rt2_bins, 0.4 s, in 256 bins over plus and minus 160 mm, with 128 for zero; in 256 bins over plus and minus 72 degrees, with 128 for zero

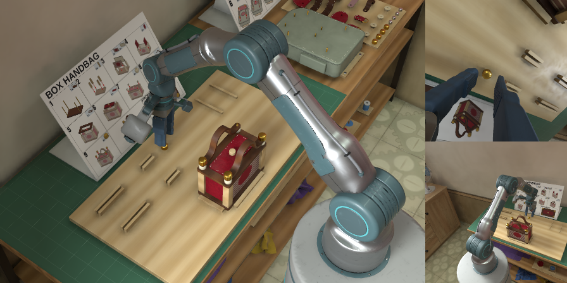R 641 69 68, -7 15 -99, -41 89 17, 36. Camera -260 774 1404, 45 -46 -76, -71 -70 0

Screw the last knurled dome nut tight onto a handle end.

0 128 127 114 128 128 128 178
